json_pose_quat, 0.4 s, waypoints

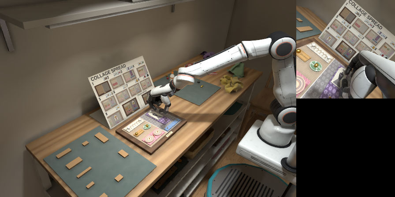R 613 326 55, 0 0 -100, 99 12 0, 5, tips 25 48 155, 25 86 157, 9 62 105, -14 57 94, -31 56 84. Base. Camera 9 1129 790, 54 -64 -54, -75 -66 3
{"arm": {"position": [0.613, 0.326, 0.055], "rotation": [0.001, -0.665, -0.747, 0.000], "gripper": 0.005, "thumb": [0.025, 0.048, 0.155], "index": [0.025, 0.086, 0.157], "middle": [0.009, 0.062, 0.105], "ring": [-0.014, 0.057, 0.094], "little": [-0.031, 0.056, 0.084]}, "base": [0.000, 0.000, 0.000]}

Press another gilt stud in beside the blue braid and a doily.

{"arm": {"position": [0.641, 0.181, 0.054], "rotation": [-0.001, -0.635, -0.772, -0.001], "thumb": [0.024, 0.048, 0.155], "index": [0.026, 0.086, 0.157], "middle": [0.008, 0.062, 0.105], "little": [-0.030, 0.056, 0.084]}}
